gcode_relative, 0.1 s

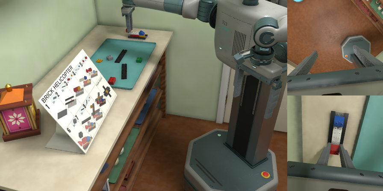R 182 -906 857, -1 0 -100, 74 67 -1, 31. L 381 356 1106, 0 0 -100, 0 -100 0, 128. Base. Camera 1078 884 1757, -38 -71 -60, -86 51 -5

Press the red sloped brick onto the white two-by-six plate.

T1 G91 G1 X-0.2 Y0.0 Z-2.0 A0.0 B0.0 C0.0 S0.4
